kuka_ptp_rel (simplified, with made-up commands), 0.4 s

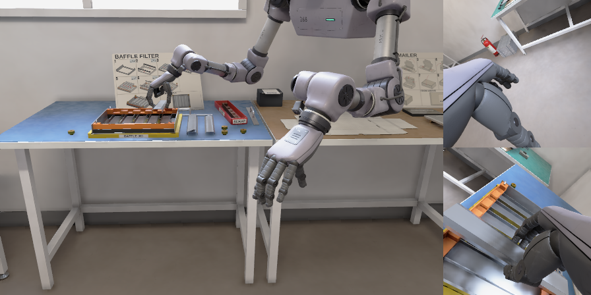R joints 2 25 106 7 -74 38, 489 -434 876, 3 6 -100, 87 -50 -1, 36, tips 15 21 124, 23 72 125, 5 72 125, -12 43 56, -28 40 51. L joints 22 22 84 23 -70 -2, 594 424 885, 0 0 -100, -100 0 0, 96, tips 15 12 123, 26 -105 124, 5 -106 125, -16 -106 122, -40 -102 103. Torso joints 480. Base. Camera 1071 927 1225, -51 -79 -34, -84 54 1

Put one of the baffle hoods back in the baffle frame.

R: PTP_REL {A1 0.77, A2 -0.93, A3 -3.62, A4 -0.59, A5 2.88, A6 -0.88}
R: GRIP(20.9)
L: PTP_REL {A1 0.12, A2 -0.11, A3 -0.11, A4 -0.08, A5 0.02, A6 -0.03}
